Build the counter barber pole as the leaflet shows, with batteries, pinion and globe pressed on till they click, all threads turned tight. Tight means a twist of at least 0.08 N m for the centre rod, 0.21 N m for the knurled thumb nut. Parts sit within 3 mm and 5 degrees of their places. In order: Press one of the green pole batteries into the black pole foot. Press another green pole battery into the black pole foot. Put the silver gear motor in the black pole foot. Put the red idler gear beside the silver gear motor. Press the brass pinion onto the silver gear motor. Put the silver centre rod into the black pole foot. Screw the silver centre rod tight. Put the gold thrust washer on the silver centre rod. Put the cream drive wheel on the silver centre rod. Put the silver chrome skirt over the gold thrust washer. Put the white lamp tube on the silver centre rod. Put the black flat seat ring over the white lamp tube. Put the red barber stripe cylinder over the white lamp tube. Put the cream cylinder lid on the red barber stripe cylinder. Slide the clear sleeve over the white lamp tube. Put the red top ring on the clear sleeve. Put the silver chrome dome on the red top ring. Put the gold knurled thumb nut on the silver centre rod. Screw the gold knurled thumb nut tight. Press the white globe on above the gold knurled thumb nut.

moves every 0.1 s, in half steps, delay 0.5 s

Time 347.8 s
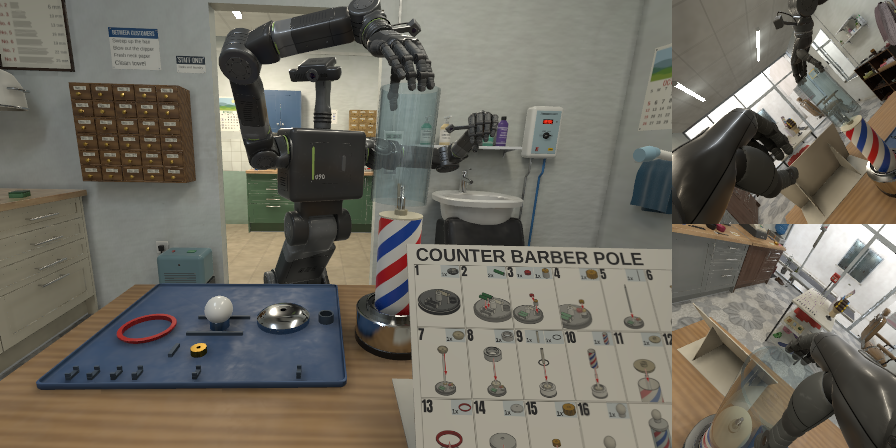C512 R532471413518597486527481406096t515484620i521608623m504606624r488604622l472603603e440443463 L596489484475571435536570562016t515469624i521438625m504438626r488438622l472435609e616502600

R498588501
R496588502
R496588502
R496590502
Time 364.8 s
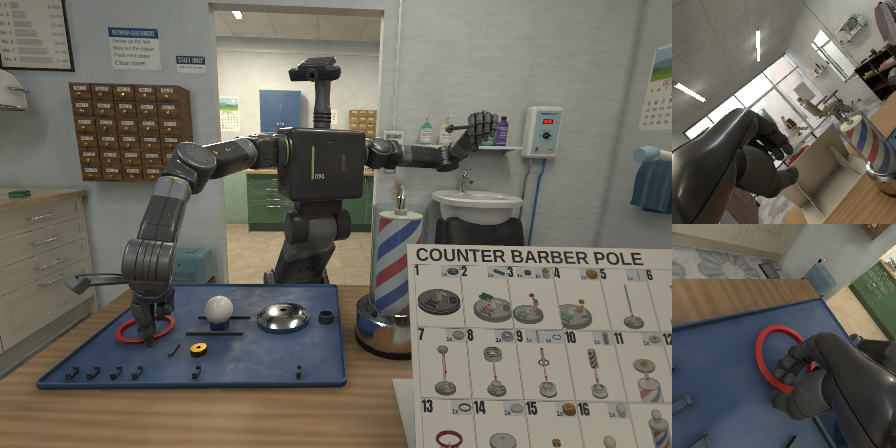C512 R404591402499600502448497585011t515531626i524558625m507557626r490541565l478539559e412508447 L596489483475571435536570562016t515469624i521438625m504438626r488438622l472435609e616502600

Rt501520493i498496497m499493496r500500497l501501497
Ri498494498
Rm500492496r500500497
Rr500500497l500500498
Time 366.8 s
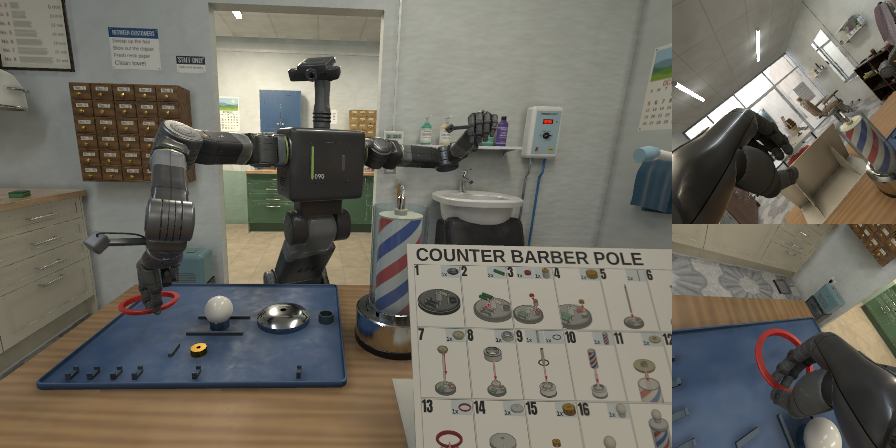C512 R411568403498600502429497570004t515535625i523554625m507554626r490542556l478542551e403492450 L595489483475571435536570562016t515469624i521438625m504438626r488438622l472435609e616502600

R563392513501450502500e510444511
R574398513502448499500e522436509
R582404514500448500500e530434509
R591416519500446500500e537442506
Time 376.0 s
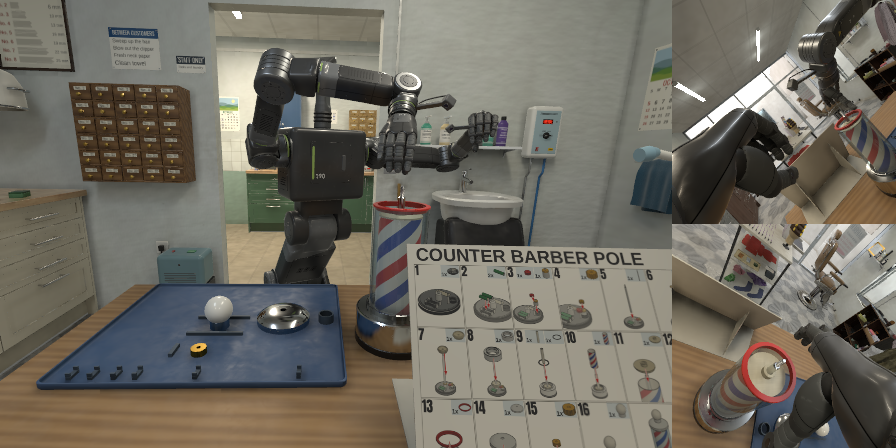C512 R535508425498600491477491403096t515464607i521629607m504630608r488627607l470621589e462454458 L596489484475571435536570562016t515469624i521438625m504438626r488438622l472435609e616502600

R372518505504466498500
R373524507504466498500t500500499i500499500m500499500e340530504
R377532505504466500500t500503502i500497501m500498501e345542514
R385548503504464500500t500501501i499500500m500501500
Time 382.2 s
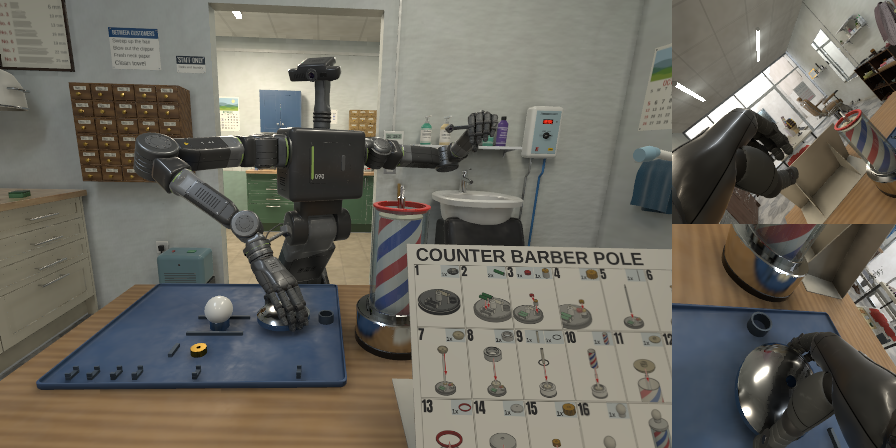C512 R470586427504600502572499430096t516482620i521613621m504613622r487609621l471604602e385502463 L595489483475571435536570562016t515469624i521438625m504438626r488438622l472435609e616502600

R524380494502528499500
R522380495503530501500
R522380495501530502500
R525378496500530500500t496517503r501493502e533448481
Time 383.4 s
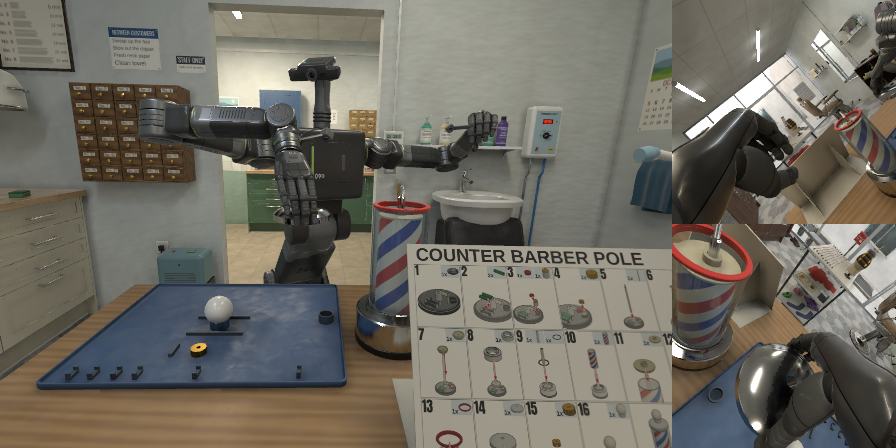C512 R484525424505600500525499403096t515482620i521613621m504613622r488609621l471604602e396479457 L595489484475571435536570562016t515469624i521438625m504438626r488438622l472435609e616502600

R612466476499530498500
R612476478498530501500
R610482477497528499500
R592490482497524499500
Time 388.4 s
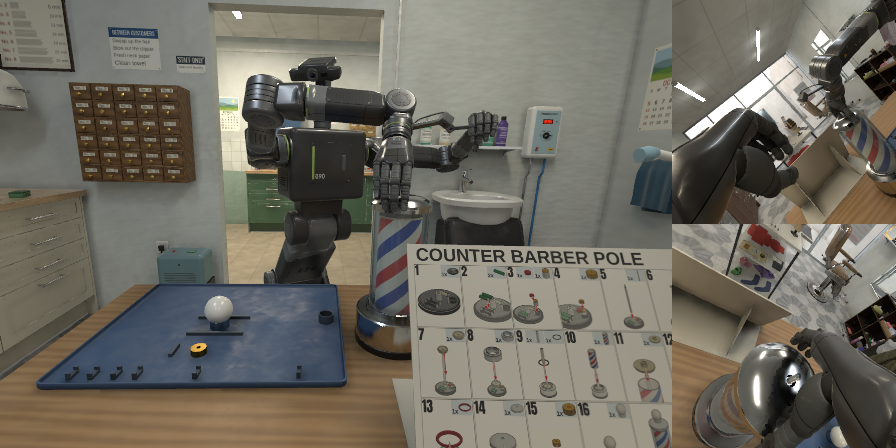C512 R532522413504600497476498403096t516474615i521621614m504622616r488620613l472615594e457470449 L596489483475571435536570562016t515469624i521438625m504438626r488438622l472435609e616502600

R496468502
R498452501
R498444501
R498454501
R496474500
R496492500
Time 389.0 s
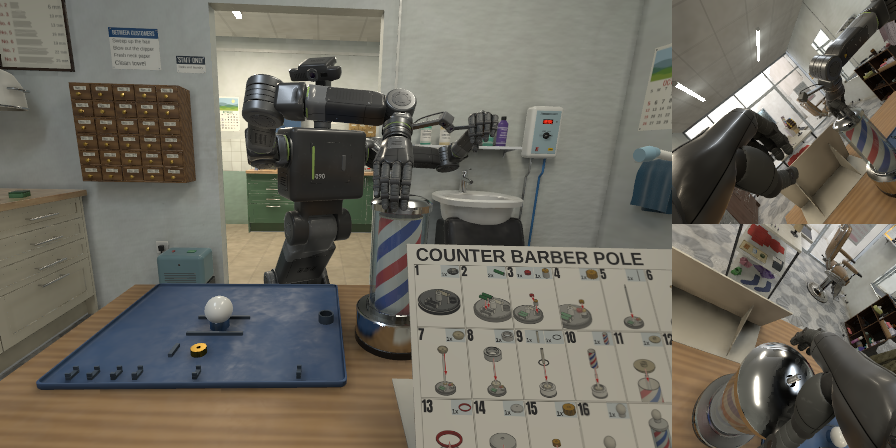C512 R532520413504600497476498403096t515473614i521620614m504622616r488621612l472616593e457469449 L596489483475571435536570562016t515469624i521438625m504438626r488438622l472435609e616502600

hold
hold
hold
Rt500502501i501498502m500499501r500499501
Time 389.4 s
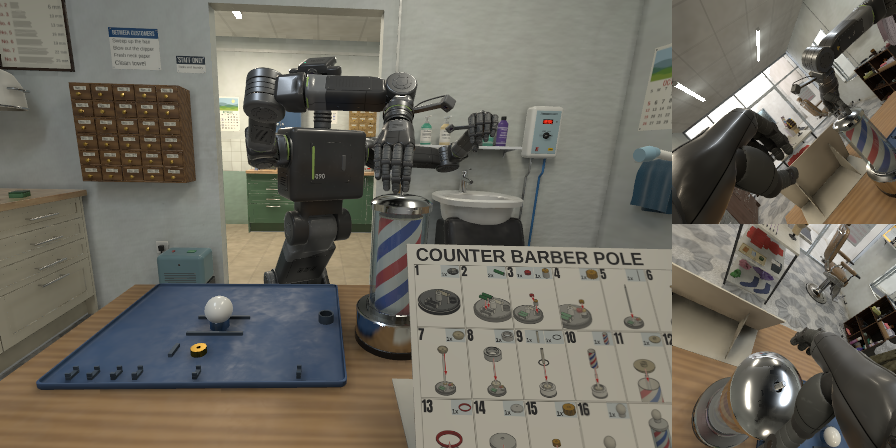C512 R532512413504600497476498403096t515473614i521620614m504622616r488621612l472616593e457466451 L596489484475571435536570562016t515469624i521438625m504438626r488438622l472435609e616502600

Rt501506505i502494506m501495504r499482504l500494505
Rt501510507i502488508m501490507r500438494l502464513
Rt501512507i502485509m502487508r502425468l506431497
Rt500510505i501491505m501489506r503444451l507432465
Rr502478464l504462454
Rt499503501r501496485l502491471
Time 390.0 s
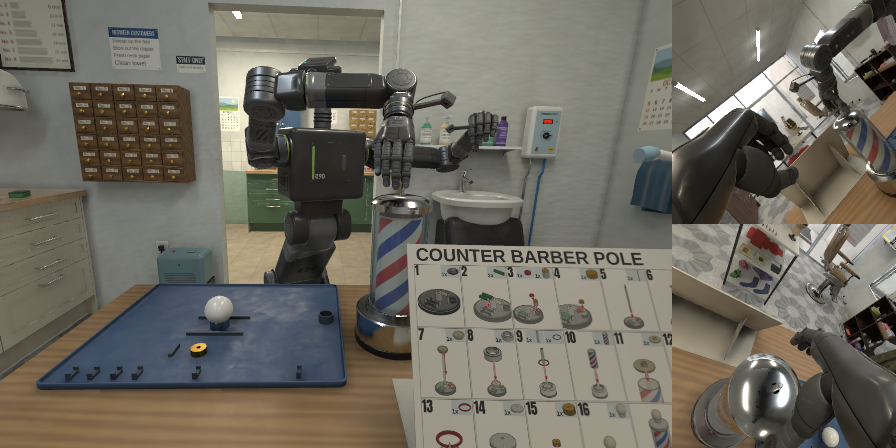C512 R532512413504600497476498403096t515474615i522619616m504620617r488617614l472615594e457466451 L596489483475571435536570562016t515469624i521438625m504438626r488438622l472435609e616502600

Rr500500497
R494498501t500503501i500497501m500497500r500500495l500500496
R471498497t500508502i500491501m500492500l500500497
R444498491t500513501i500489500m500488500
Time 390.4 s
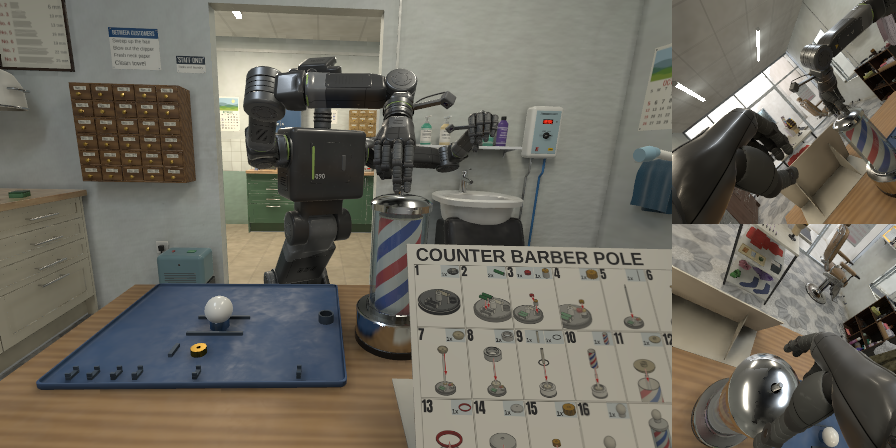C512 R532512413504600497476498403096t516487623i524606624m506607625r490541573l478538571e457466451 L596489483475571435536570562016t515469624i521438625m504438626r488438622l472435609e616502600

R412498482t500513501i500491500m500488500
R392500479t500510499i500491499m500488500
R383502477501500502500t500510500i500489500m500488500
R382504480t500511500i500489500m501488500
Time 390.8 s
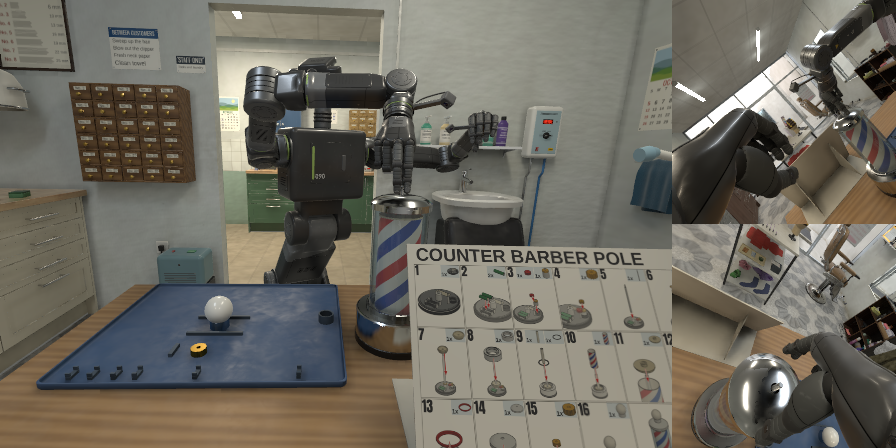C512 R532512413504600497477498403096t515489623i523603625m506605625r490540568l479539561e455466450 L596489483475571435536570562016t515469624i521438625m504438626r488438622l472435609e616502600

R384508481t500512500i500489500m501488500e397506506
R386510480t500501500i500499500m500499500
R385510478501500502500t500508499i500495499m500496499r500500498l500500498
R381514478t500501500i500497500m500497500r501500500l501500500
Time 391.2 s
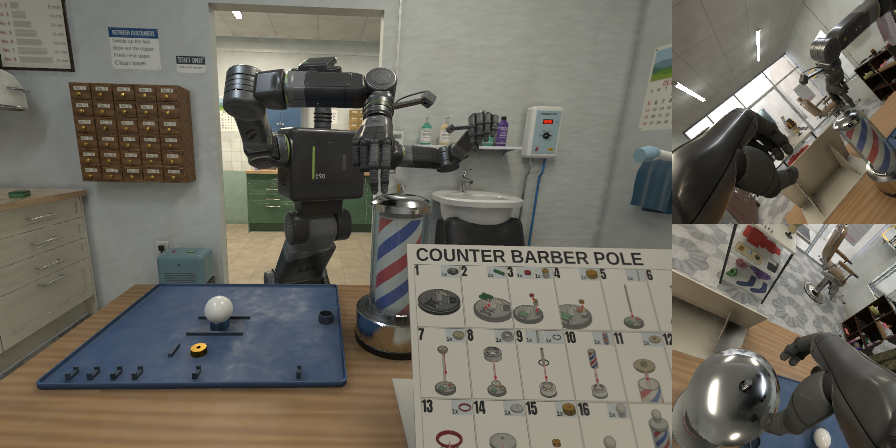C512 R515512409504600497476498403070t515504624i523589626m506589625r490540566l478539560e438466448 L596489483475571435536570562016t515469624i521438625m504438626r488438622l472435609e616502600

R383518477t500504500r500500501
R385524478t500504500i500498500m500498500r500500501
R390536478501500502500t501514498i500493499m500494498r500500497l500500498
R393548481t500501500i501500500m499500500r500500499l499500500
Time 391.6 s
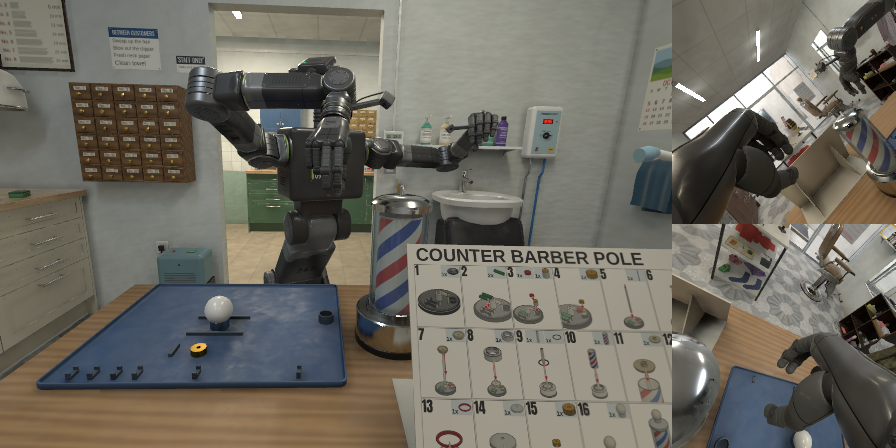C512 R491514405503600497477498403050t515514625i523579625m506579625r490540566l478539559e418468450 L596489484475571434536570562016t515469624i521438625m504438626r488438622l472435609e616502600

R403560482i500502500m500501500
R410572483501500502500t499493501m500503501r500500502l500500501
R423584486
R432592486e461538525
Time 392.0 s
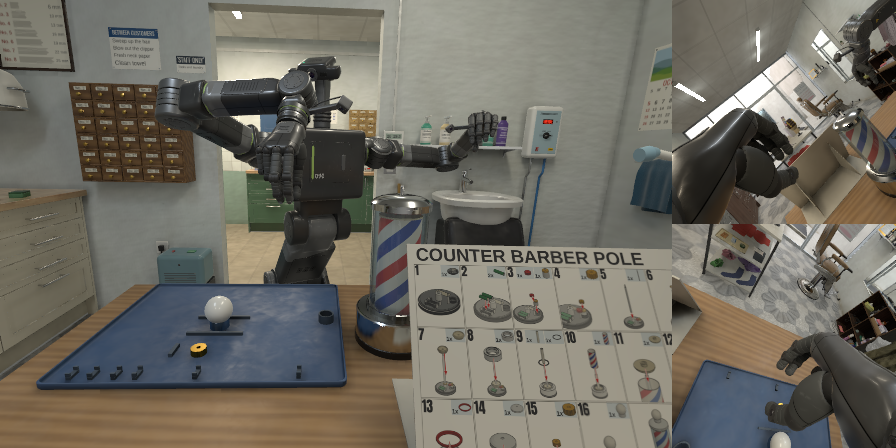C512 R472518402503600497477498403041t515519624i523575625m507575625r490540566l479539560e400475455 L596489483475571435536570562016t515469624i521438625m504438626r488438622l472435609e616502600

R443600489501502502500e468532521
R451604492e478532514
R456608493501500502500e485532510
R458608492e487526509
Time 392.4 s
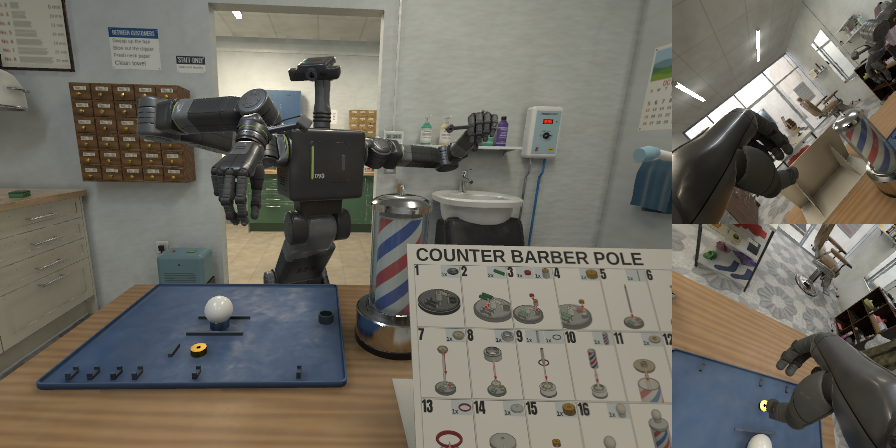C512 R452532398502600498477499403041t515519624i523575625m506575625r490540566l478539560e387484462 L595489484475571435536570562016t515469624i521438625m504438626r488438622l472435609e616502600

R458608492
R460602492500500500500
R465588493
R475566495
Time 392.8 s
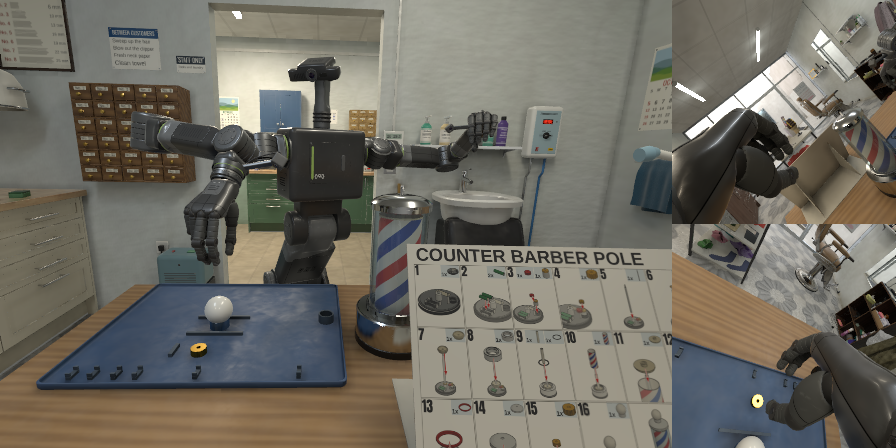C512 R442552396501600499476499403042t515519624i523575625m506575625r490540566l478539560e382490465 L595489484475571434536570562016t515469624i521438625m504438626r488438622l472435609e616501600

R486536498
hold
R500500500
hold
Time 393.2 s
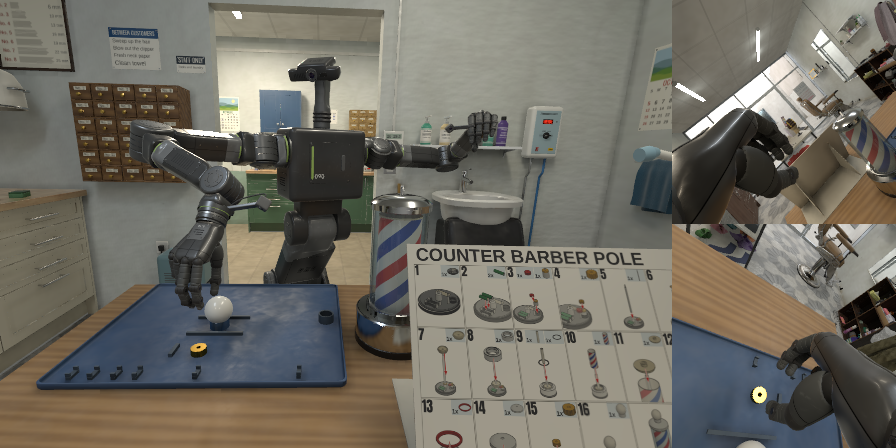C512 R434572395500600500477500403042t515519624i523575625m506575625r490540566l478539560e382495465 L595489484475571435536570562016t515469624i521438625m504438626r488438622l472435609e616502600

hold
hold
hold
R503500501
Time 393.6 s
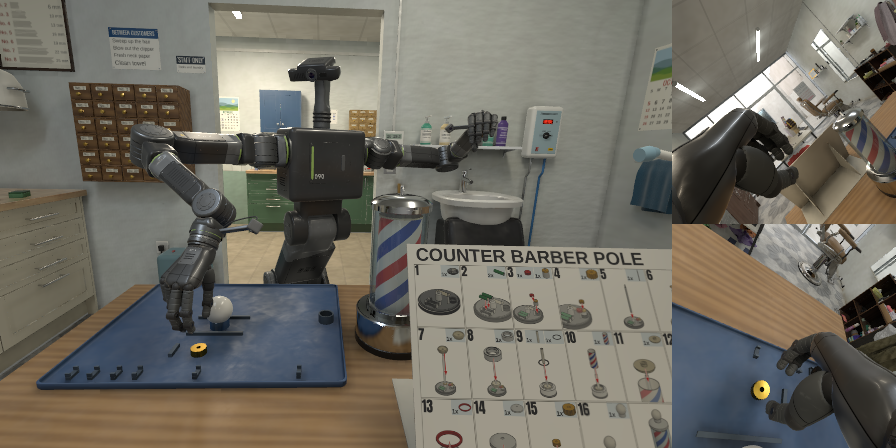C512 R433576394500600499477500403042t515519624i523575625m506575625r490540566l478539560e382496465 L595489484475571435536570562016t515469624i521438625m504438626r488438622l472435609e616502600

hold
hold
R502498499
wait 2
R499522498
R498544496501500502500
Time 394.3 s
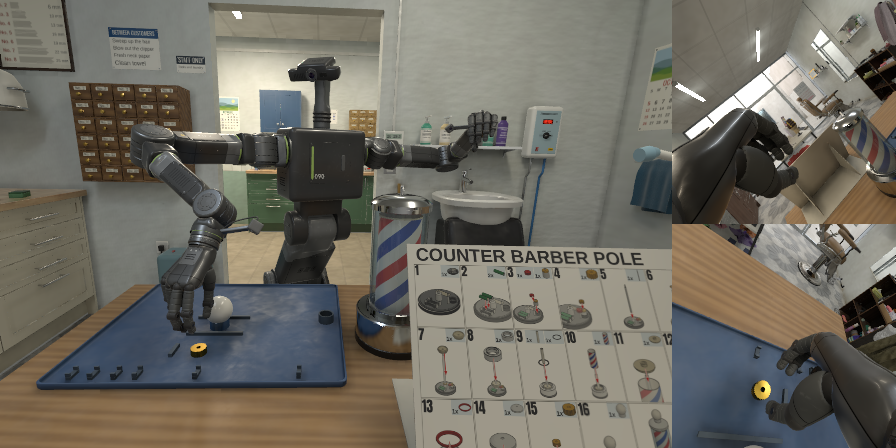C512 R433577394500600499477500403042t515519624i523575625m506575625r490540566l478539560e382496465 L595489484475571435536570562016t515469624i521438625m504438626r488438622l472435609e616502600

R498558496
R499554494
R498544496
R500532500
R498516501500500500500
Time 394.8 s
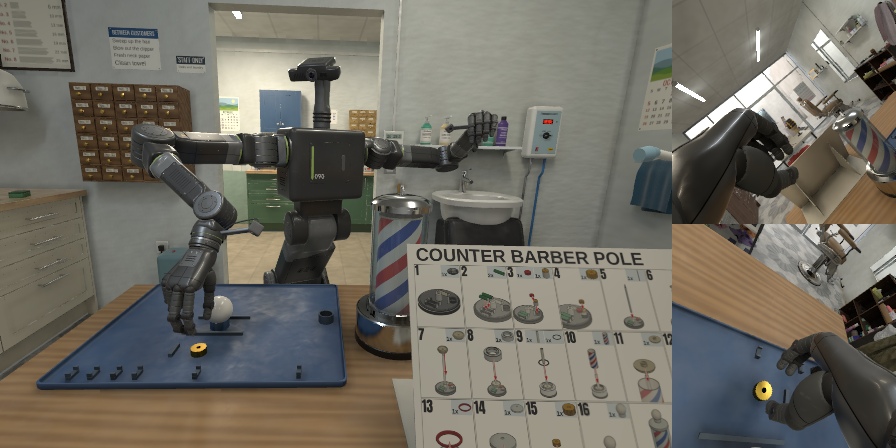C512 R433582394500600500477500403042t515519625i523575625m506575625r490540566l478539560e383497463 L595489484475571434536570562016t515469624i521438625m504438626r488438622l472435609e616502600

R501506502
R500500500
Rt500504500i500498500m500497500
Rt500510500i500492500m500492500
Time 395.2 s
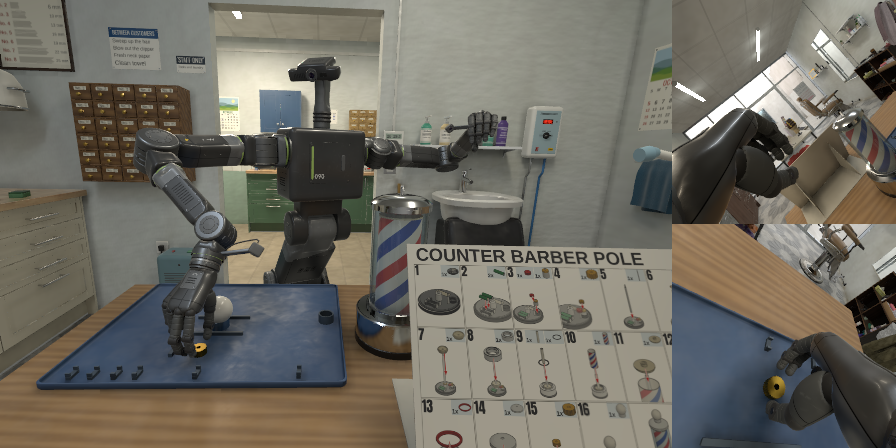C512 R433590393500600500477500403042t515519624i523575625m506575625r490540566l478539560e386500461 L595489483475571435536570562016t515469624i521438625m504438626r488438622l472435609e616502600

Rt500513500i500489500m500488500
Rt500512500i500489500m500488500
Rt500501499i500498500m500499500
Rt501507497i500499499m500498498r500500499l500500499
Rt501514495i499497498m500496497r500500497l501500497
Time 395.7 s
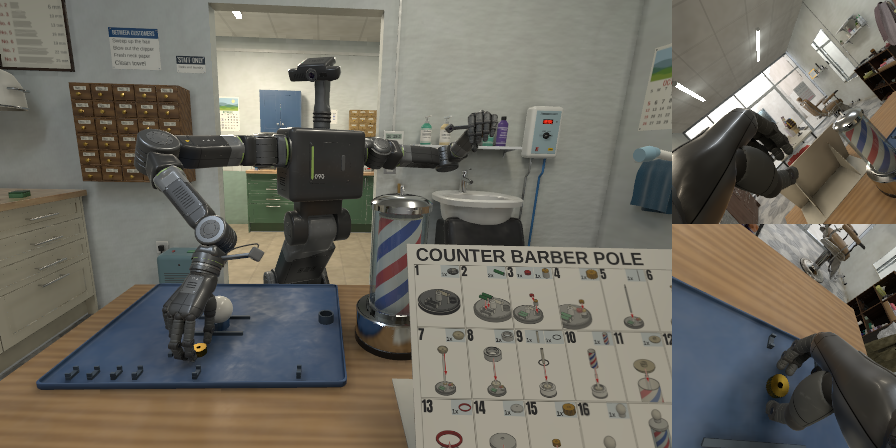C512 R433590393500600500477500403039t515520625i523574625m506574625r490540566l478539560e387500461 L595489483475571435536570562016t515469624i521438625m504438626r488438622l472435609e616502600

Rt502517495i499494498m500493497
Rt501515496i499493498r500500497l501501497
Ri499492498m499491497r500500497l501501497
Rr500500497
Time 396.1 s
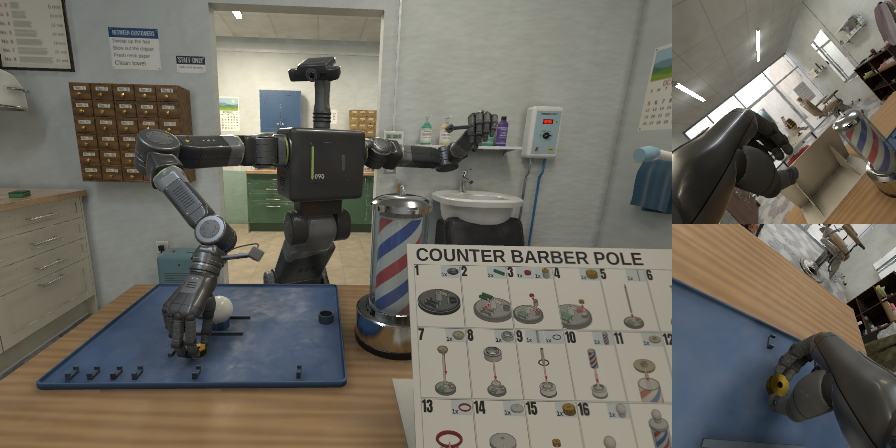C512 R433590393500600500477500403025t515527625i524567626m506566626r490540566l478539559e387500461 L595489483475571435536570562016t515469624i521438625m504438626r488438622l472435609e616502600

Rr500500497l500500498
Rm500492497r500500497l500500498
hold
R500488500r499501498l500501498
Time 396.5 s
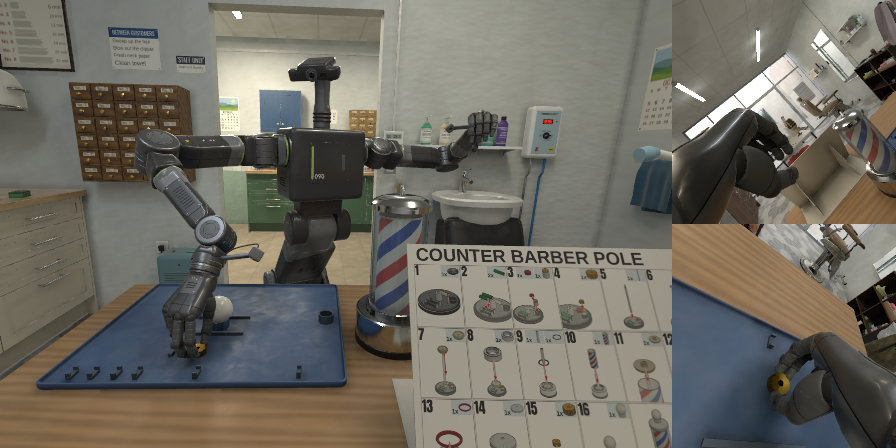C512 R433590393500600500477500403022t515530624i524567625m506567625r490540562l479540556e387500461 L595489483475571435536570562016t515469624i521438625m504438626r488438622l472435609e616502600

R501470502
R505446502500496500500
R513428504500492500500r500501499l500501499e484474513
R522412504500486500500
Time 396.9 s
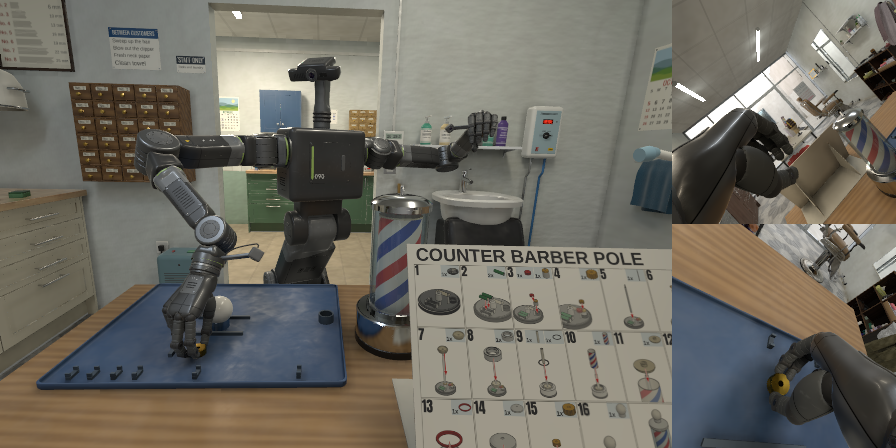C512 R433590393500600500477500403022t515529624i524567625m506566625r491540559l479540553e387500461 L595489483475571435536570562016t515469624i521438625m504438626r488438622l472435609e616502600

R530398505500480500500
R532388506500478500500r500501499
R535384507500476500500
R536384509502476499500
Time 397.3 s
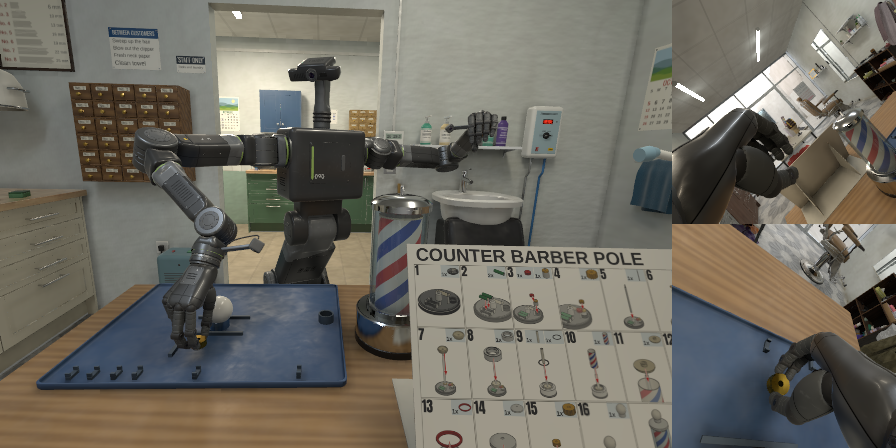C512 R434580394500600500480500402022t515529624i524567625m506566625r490541557l478541551e384498463 L595489483475571435536570562016t515469624i521438625m504438626r488438622l472435609e616502600

R536384509502476499500
R535384507500476500500
R536386509500476500500e506470499
R543388509500476500500e512466494
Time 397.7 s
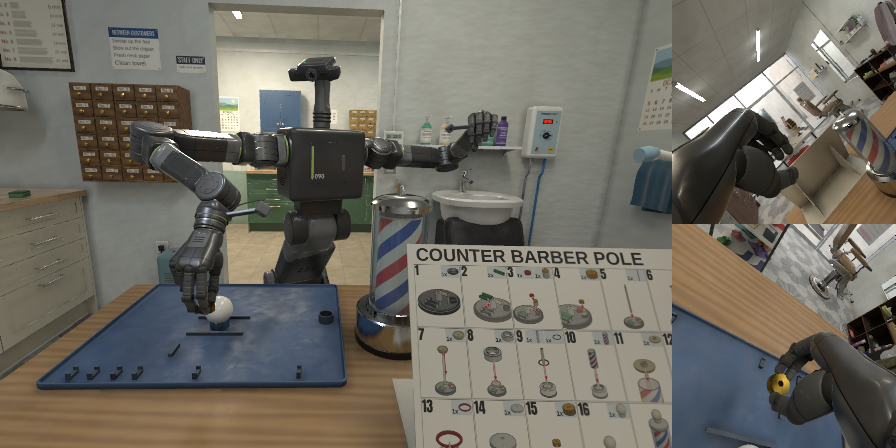C512 R440560395500600500494500400022t515529624i524567625m506566625r490542556l478542551e381493466 L595489484475571435536570562016t515469624i521438625m504438626r488438622l472435609e616502600

R553392511500474500500e520464487
R563400513500474500500e530464480
R573408514500474500500e537460476
R585420517502474499500e544454475
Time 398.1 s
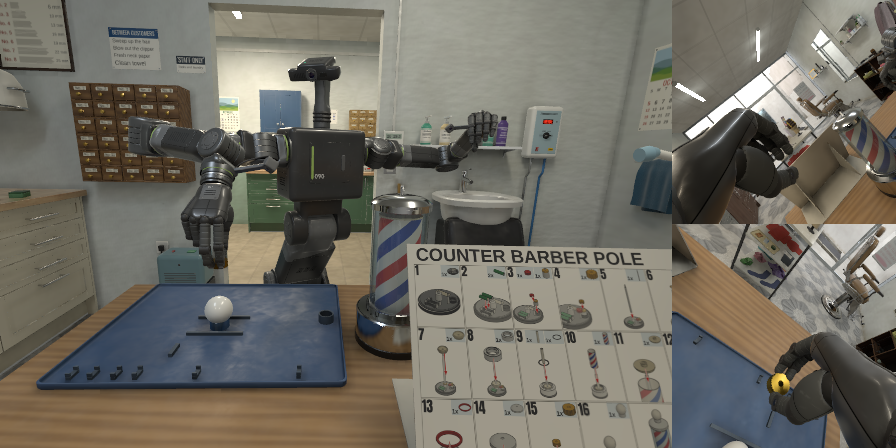C512 R446541396500600500508500400022t515529624i524567625m506566625r490542556l478542551e380489467 L595489483475571435536570562016t515469624i521438625m504438626r488438622l472435609e616502600

R598430519502472499500
R603444521500474500500
R608458523500474500500
R611470524500476500500
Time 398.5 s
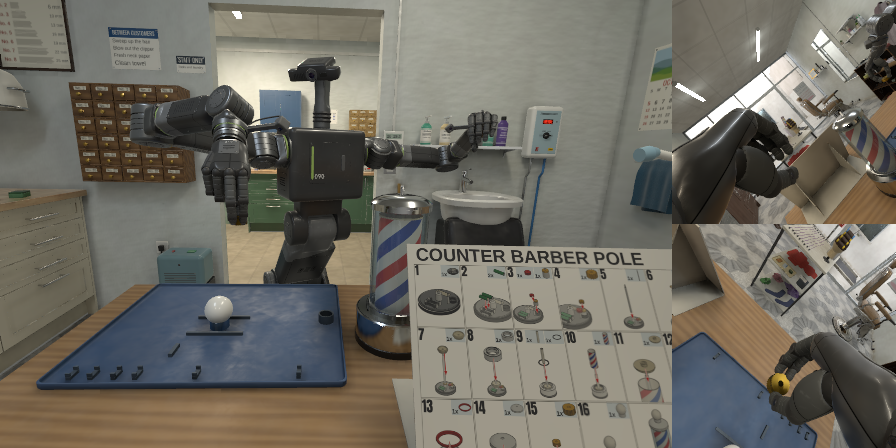C512 R457522398500600500525500403022t515529624i524567625m506566625r490542556l478542551e385482464 L595489484475571434536570562016t515469624i521438625m504438626r488438622l472435609e616502600

R614476525499476498500
R616476524499476498500t500514496r500501499
R614478525499476498500e582474476
R614482525500476500500e587474480
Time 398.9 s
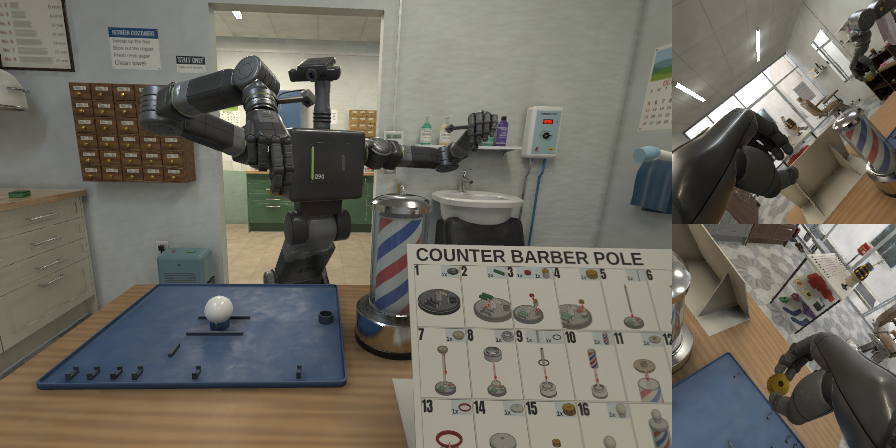C512 R479510403499600500543500410022t515529624i524567625m506566625r490542556l478542551e396474458 L596489484475571435536570562016t515469624i521438625m504438626r488438622l472435609e616502600

R615484526499476498500e590478483
R614490525501476497500e591488485
R614494525501478497500
R597502522500480500500
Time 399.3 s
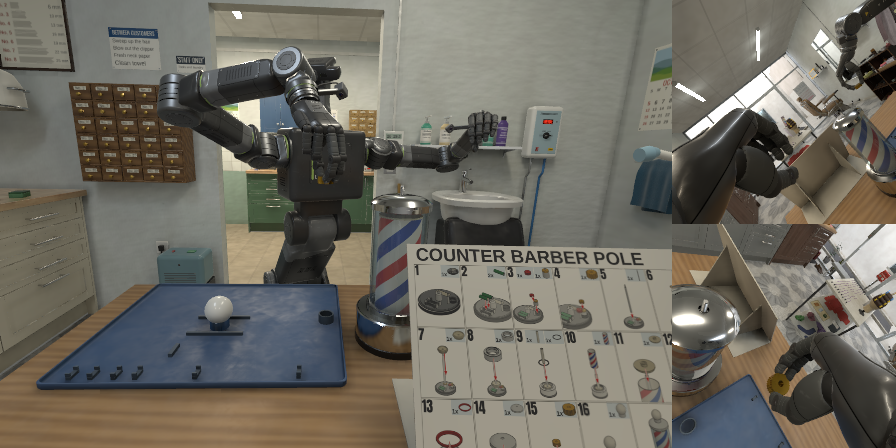C512 R499507406499600500555500417022t515529624i524567625m506566625r490543556l478542551e411469452 L596489483475571435536570562016t515469624i521438625m504438626r488438622l472435609e616502600

R569510516499486498500
R539512509499492498500
hold
hold
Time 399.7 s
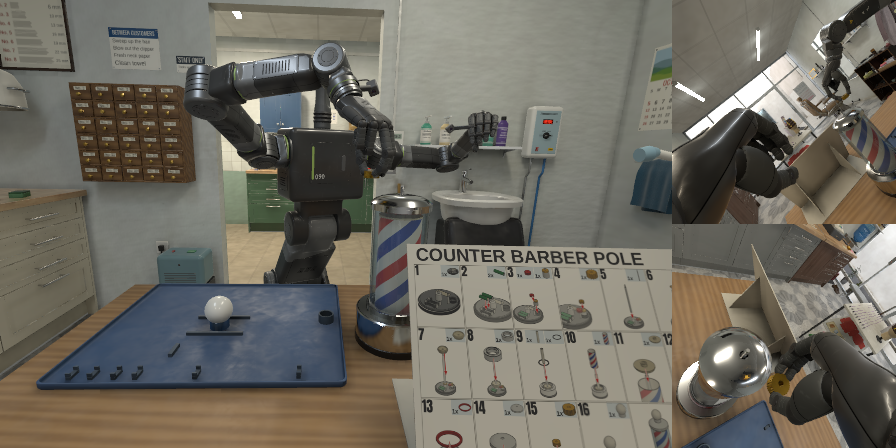C512 R524505411500600501569501427022t515529624i524567625m506566625r490543556l478542551e428466449 L596489483475571435536570562016t515469624i521438625m504438626r488438622l472435609e616502600

hold
hold
R498498501
hold
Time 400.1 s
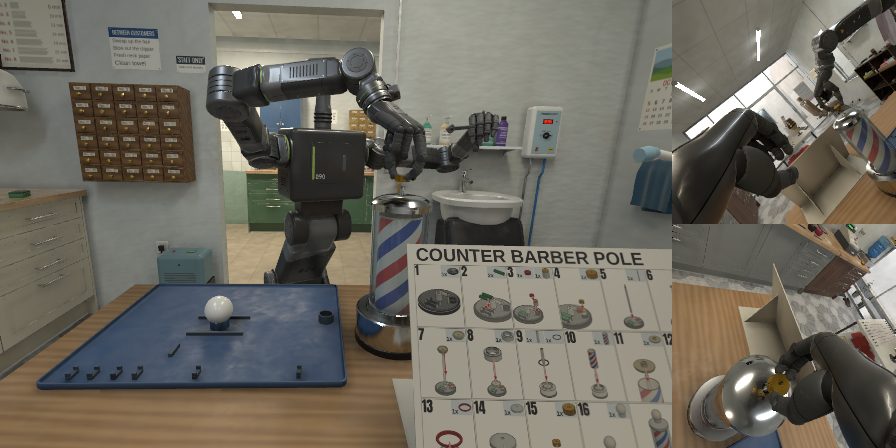C512 R531507413500600500572500431022t515529624i524567625m506566625r490543556l478542551e437467448 L596489483475571435536570562016t515469624i521438625m504438626r488438622l472435609e616502600

R496498500
R494498501
hold
hold
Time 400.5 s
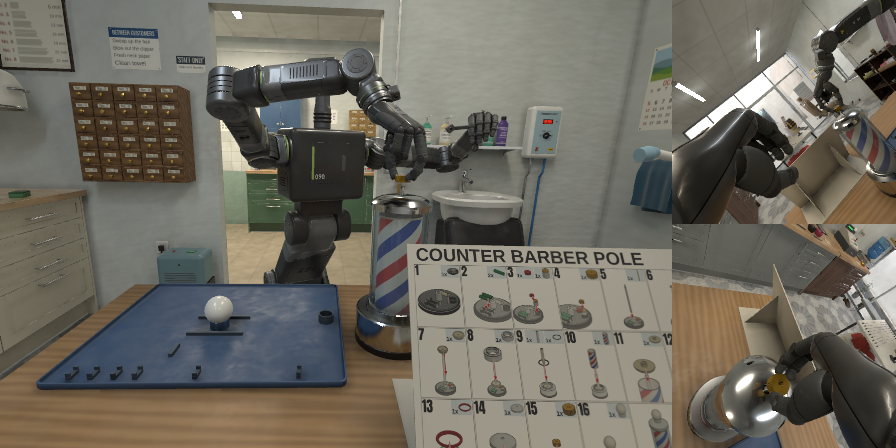C512 R531507413500600500572500431022t515529624i524567625m506566625r490543556l478542551e437467448 L596489483475571435536570562016t515469624i521438625m504438626r488438622l472435609e616502600

hold
hold
R498502501
R498506501499500498500
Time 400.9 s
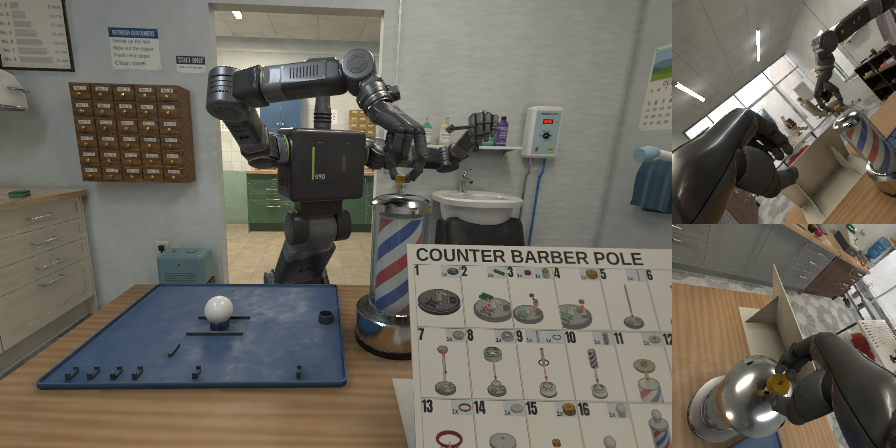C512 R531507413500600500572500431022t515529624i524567625m506566625r490543556l478542551e436467448 L596489483475571435536570562016t515469624i521438625m504438626r488438622l472435609e616502600

R496510502498498496500
R496510500
R496510500
R498510501
R498510501
R496510502
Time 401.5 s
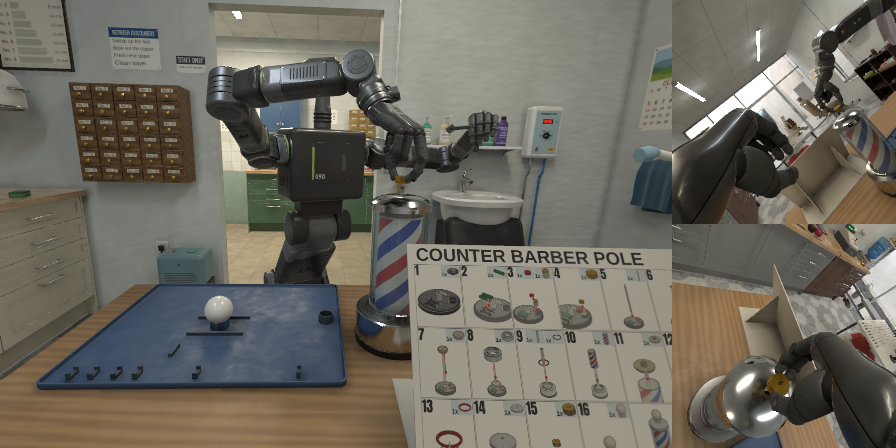C512 R531508413501600500573499431022t515529624i524567625m506566625r490543556l478542551e436467448 L596489483475571435536570562016t515469624i521438625m504438626r488438622l472435609e616502600

R496508500
hold
hold
hold
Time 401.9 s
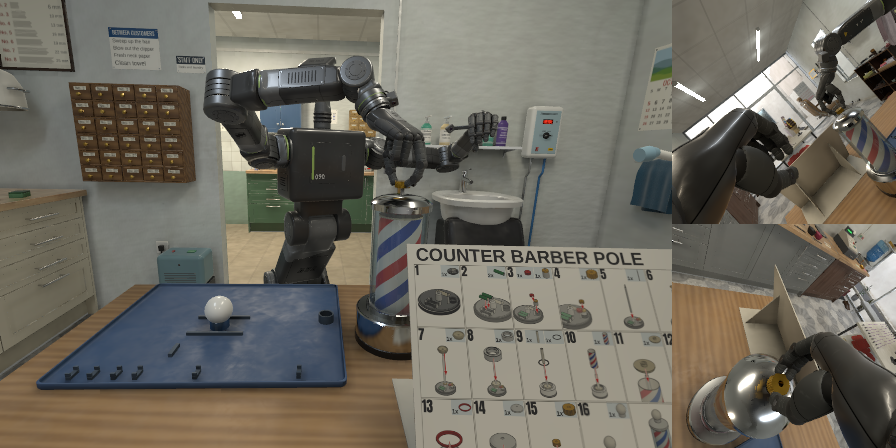C512 R531510413502600499573498432022t515529624i524567625m506566625r490543556l478542551e435468448 L596489483475571435536570562016t515469624i521438625m504438626r488438622l472435609e616502600

R496498502500518500500
R496498502500538500500t500513497
R499498503500570500500
R496496502500594500500t501512497
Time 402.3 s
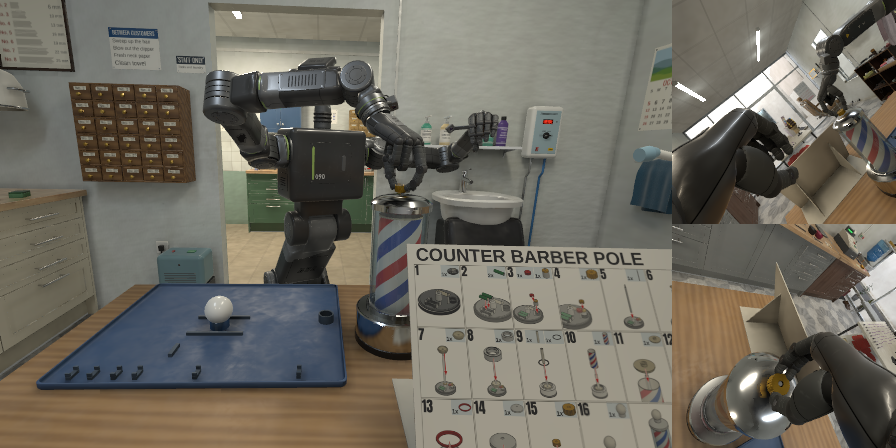C512 R531512413502600499573498432022t515529624i524567625m506566625r490543556l478542551e435469447 L596489483475571435536570562016t515469624i521438625m504438626r488438622l472435609e616502600

R496496502498610501500m500493497e587452529
R496496500498614501500
R496496500498616501500
R496496500500616500500
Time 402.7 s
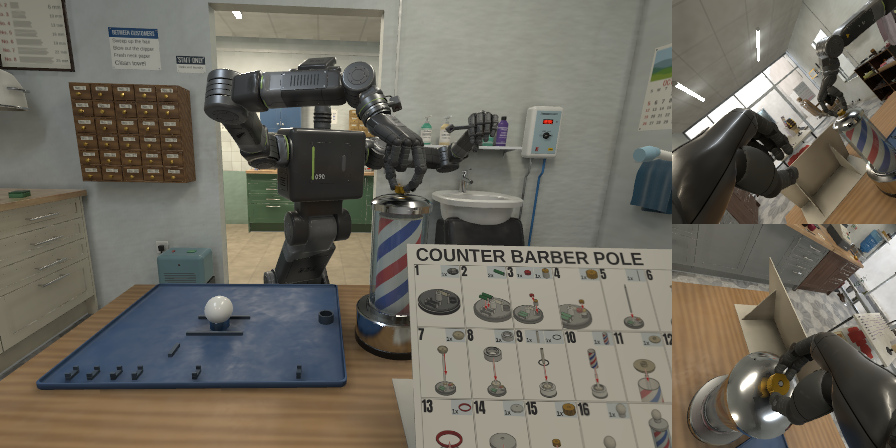C512 R531512413501600499556499417022t514529624i524566625m506566625r490543556l478542551e438466449 L596489483475571435536570562016t515469624i521438625m504438626r488438622l472435609e616502600

R496496500500616500500
R496496500500610500500
R495496503498588501500
R495496503499566503500e575548522
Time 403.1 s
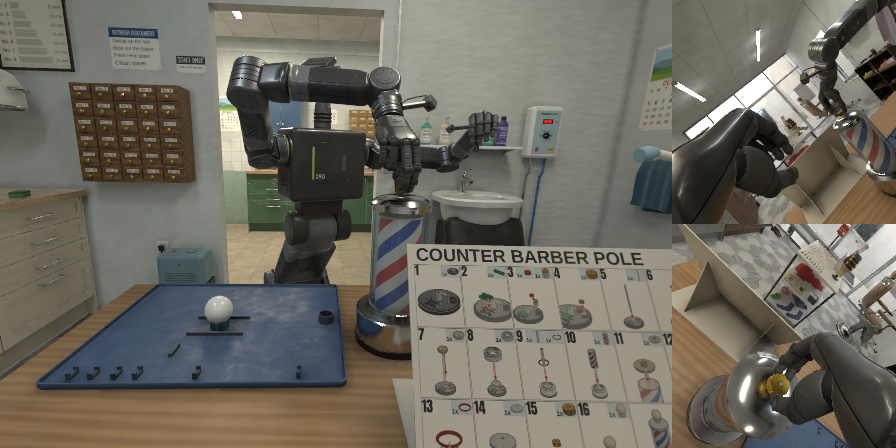C512 R532512413500600499497499400022t515529624i524566625m506566625r490543556l478542551e456459454 L596489484475571435536570562016t515469624i521438625m504438626r488438622l472435609e616502600

R494496501501552502500
R492498502501548502500e566532536
R492498502500542500500i499495499m500495498e571516547
R495494503498526501500
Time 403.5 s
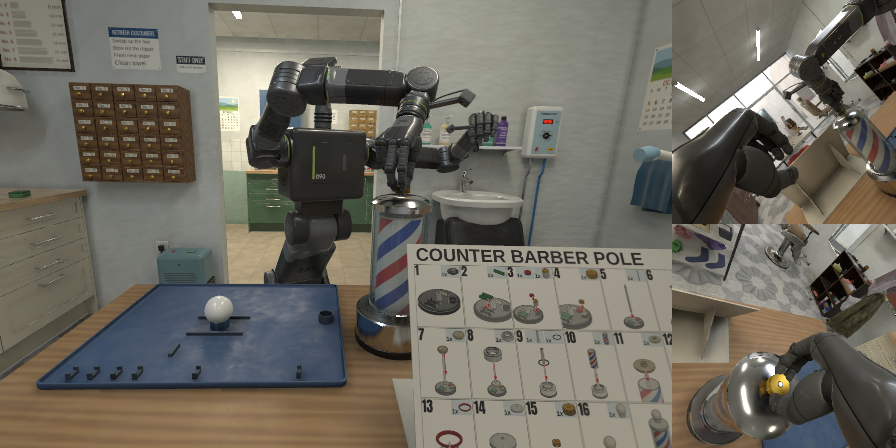C512 R532512413500600499426499432022t515528624i524566625m506565625r490543556l478542551e476464459 L596489483475571435536570562016t515469624i521438625m504438626r488438622l472435609e616502599

hold
hold
R494496501500500500500
R494496501
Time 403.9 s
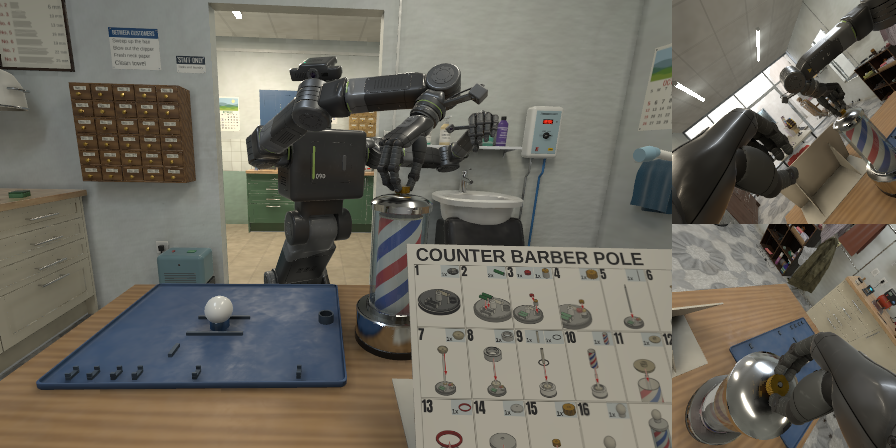C512 R531512413498600500410498457022t515527624i524565625m506564624r490543556l478542551e488470465 L596489483475571435536570562016t515469624i521438625m504438626r488438622l472435609e616502600

hold
hold
R494496501499496498500t500506498i499498499m500498499
R495496498501490497500t500499500i500501500m500501500
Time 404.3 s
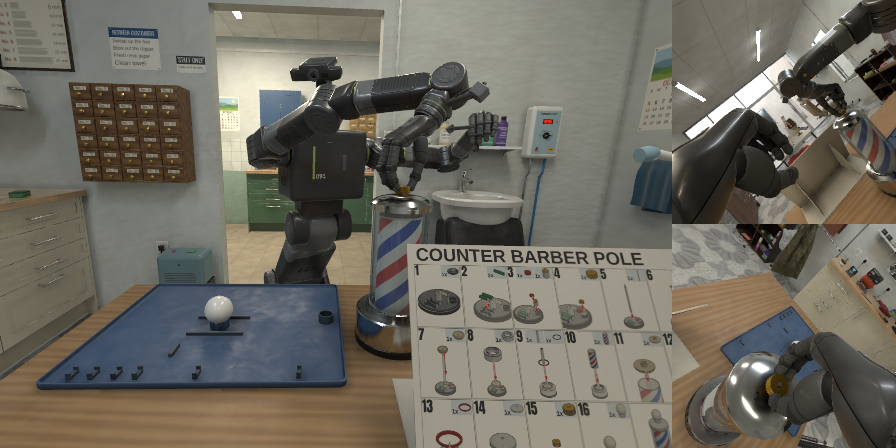C512 R532512413498600499407498464023t515528624i524566625m506565624r490543556l478542551e491471467 L596489483475571435536570562016t515469624i521438625m504438626r488438622l472435609e616502600

R495498498503478496500
R495498498504466498500t500499500i500502500m500502500e455478474
R497498499502444499500t500499500i500503500m500502500e429476458
R497498499500420500500t500498500i500504500m500504500
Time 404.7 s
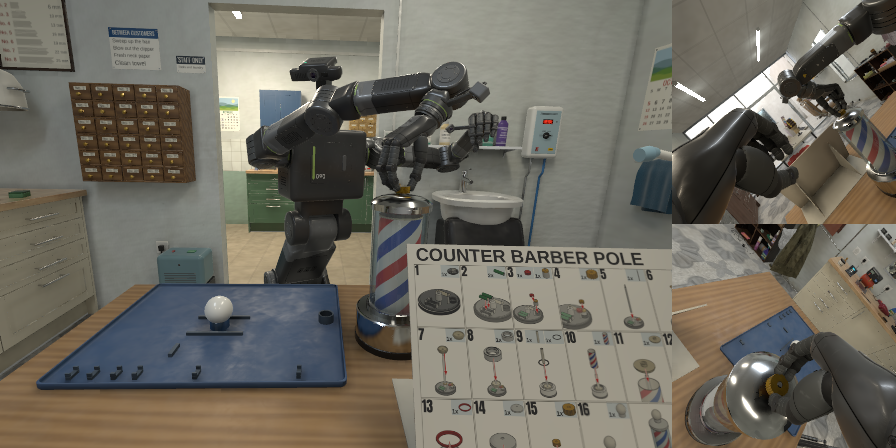C512 R532512413499600499407499464023t515527624i524566625m506566625r490543556l478542551e491471467 L596489483475571435536570562016t515469624i521438625m504438626r488438622l472435609e616502600

R498496501499404498500t499497500
R496498502499398498500t499497500
R497498504502398499500e396488464
R496498502500398500500m500501500r500498504l500499504
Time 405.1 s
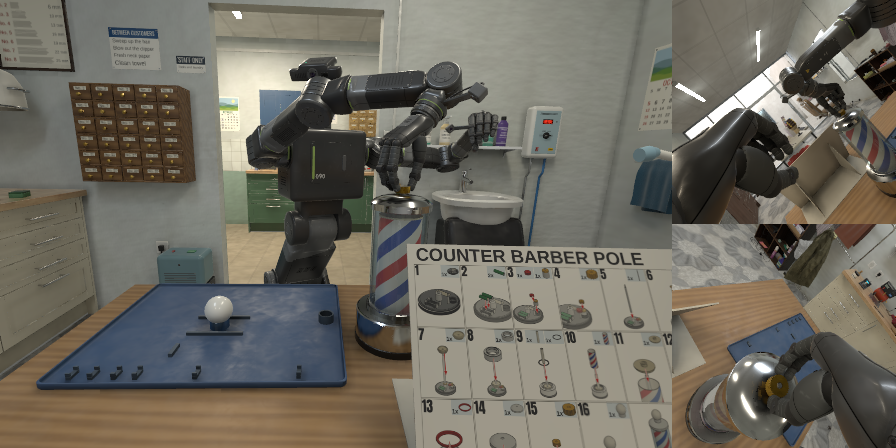C512 R532512412499600501420500440029t515525625i524569625m506568625r490543556l478542551e483467462 L596489484475571435536570562016t515469624i521438625m504438626r488438622l472435609e616502600

R498498501502398499500r500499503l500499503
R498498501501398497500i500501501m500501501r500498507l501498506
R496498502502398499500r500499504l500499503
R496500500500398500500t500502499r500499506l501499505
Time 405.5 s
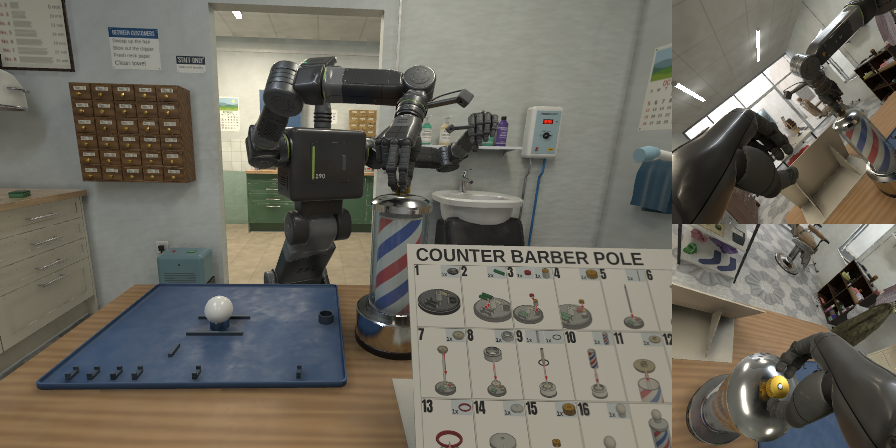C512 R531512412499600500466500406034t515522625i524571625m506570625r490543556l478542551e463461455 L596489484475571434536570562016t515469624i521438625m504438626r488438622l472435609e616502600

R496498500499402498500t500506500i500494500m500495500
R497500499501414497500i500493500
R497498499501434497500i500493499m500494499l500500501
R497500499502458499500t500505500i500494499m500495500
